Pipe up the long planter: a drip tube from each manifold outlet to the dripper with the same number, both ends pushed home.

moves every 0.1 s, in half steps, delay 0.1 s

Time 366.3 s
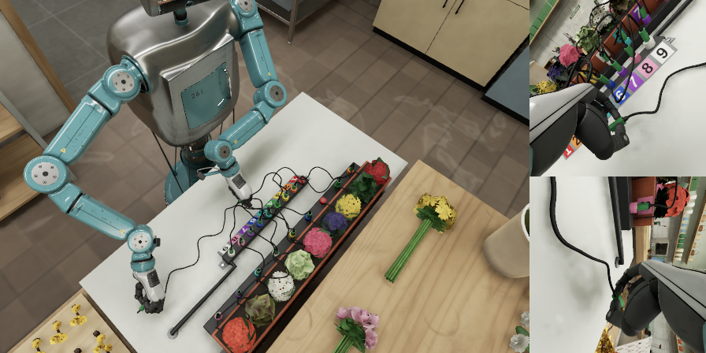C561 R423766290454574451573500432001t518535606i522557608m506545563e372692358 L493766379504600504427500568001t517465607i519443609m506455563e515717454

R500522500
hold
hold
hold
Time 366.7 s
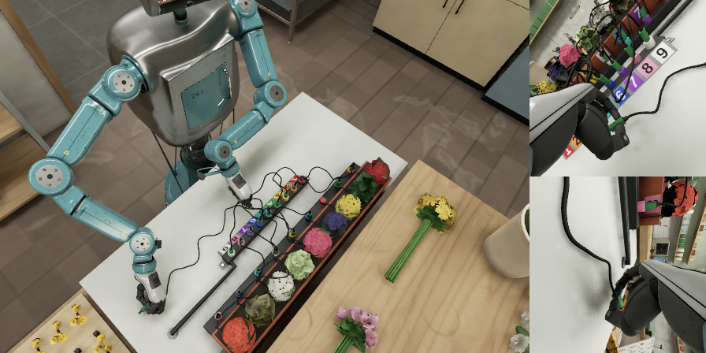C561 R423770290454574451573500432001t519535606i522557608m506545563e373694358 L493766379504600504427500568001t517465607i519443609m506455563e515717454

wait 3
R500498500
hold
Rt503512494
hold
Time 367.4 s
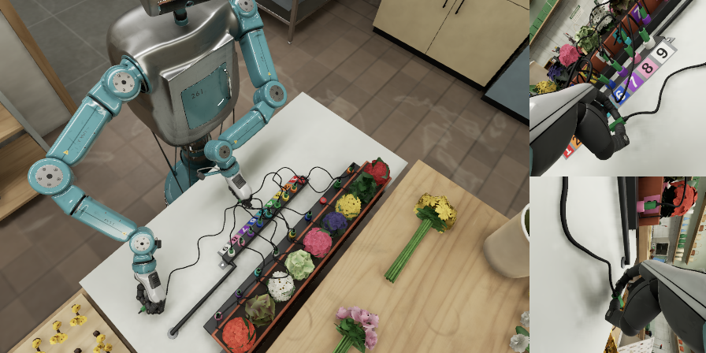C561 R423769290454574451573500432001t519535606i522557608m506545563e373694358 L493766379504600504427500568001t517465607i519443609m506455563e515717454

hold
Rt502511495
Rt500505498i499495498
Rt499500500i500500501
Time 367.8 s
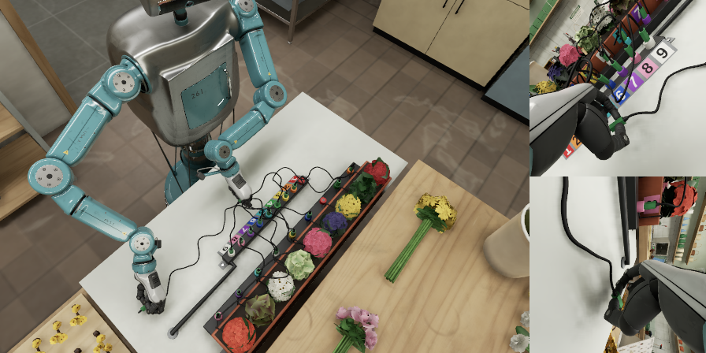C561 R423769290454574451573500432001t520534606i522557608m506545563e373694358 L493766379504600504427500568001t517465607i519443609m506455563e515717454

Rt499499500i500501500
Rt500498499i501502499
Rt500497499i500502499
Rt500495501i500505500m500500501
